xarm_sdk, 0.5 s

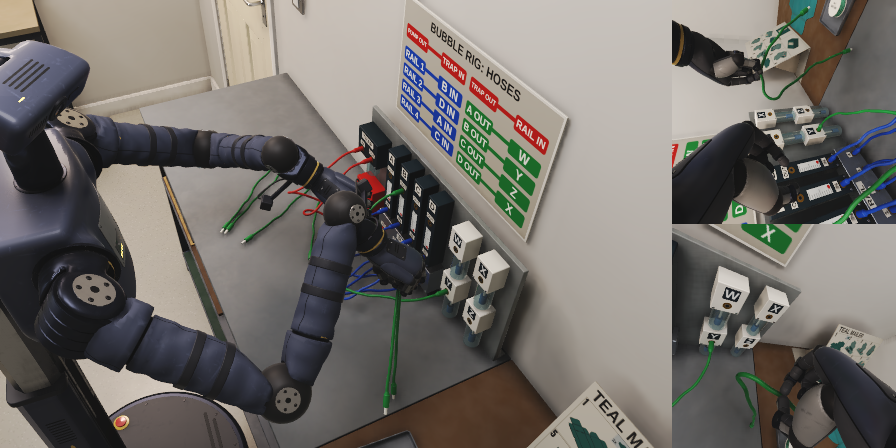R 599 -231 280, 0 -1 -100, 86 -51 1, 0, tips 17 37 107, 19 52 109, 7 45 63, -10 43 56, -22 42 51. L 611 -22 286, 72 15 -68, -21 98 0, 11, tips 15 -28 124, 15 -66 125, 6 -43 74, -10 -40 66, -21 -39 59. Base. Camera 230 -844 1157, 26 66 -71, 93 -36 0
right.set_servo_cartesian([598.6, -231.4, 279.7, 179.7, 0.2, 59.2])
right.set_gripper_position(0)
right.move_thumb(17.4, 36.9, 107.1)
right.move_index(19.0, 52.3, 108.5)
right.move_middle(6.6, 44.8, 62.7)
right.move_ring(-10.0, 42.8, 56.0)
right.move_little(-21.9, 41.7, 50.8)
left.set_servo_cartesian([611.1, -22.4, 286.1, 179.8, 47.3, -168.2])
left.set_gripper_position(101)
left.move_thumb(15.1, -28.0, 124.4)
left.move_index(14.8, -65.8, 125.3)
left.move_middle(6.4, -43.1, 74.2)
left.move_ring(-9.8, -40.4, 66.0)
left.move_little(-21.0, -39.4, 59.1)
base.move(0.0, 0.0, 0.0)

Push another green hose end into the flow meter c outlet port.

right.set_servo_cartesian([599.3, -230.6, 279.1, 179.9, 0.1, 59.2])
right.set_gripper_position(1)
right.move_thumb(18.2, 46.0, 102.0)
right.move_index(21.0, 43.5, 103.2)
right.move_middle(6.5, 44.0, 63.3)
right.move_ring(-9.9, 42.5, 55.9)
right.move_little(-21.2, 40.8, 51.6)
left.set_servo_cartesian([611.5, -21.6, 285.7, 179.9, 47.3, -168.2])
left.set_gripper_position(100)
left.move_thumb(15.1, -27.8, 124.6)
left.move_index(14.5, -65.9, 125.4)
left.move_middle(6.4, -43.6, 73.5)
left.move_ring(-9.8, -40.4, 65.7)
left.move_little(-21.5, -39.5, 58.3)
base.move(-0.1, 0.0, 0.0)
